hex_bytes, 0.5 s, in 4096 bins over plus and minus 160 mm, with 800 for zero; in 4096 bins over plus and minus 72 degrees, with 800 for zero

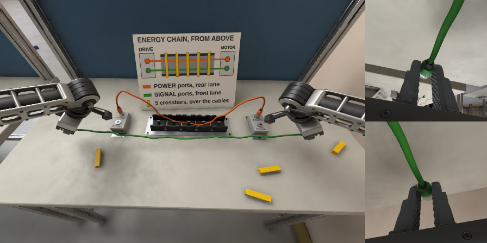R 428 420 300, 64 77 -1, 2 0 100, 16. L -396 419 322, -64 77 2, -2 1 -100, 16. Base. Head 0 50. Camera 492, 0 77 64, 100 0 0

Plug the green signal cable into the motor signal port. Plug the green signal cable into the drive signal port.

793AEB7F5800800800FFF7FE526792800800800FF3800800800800800
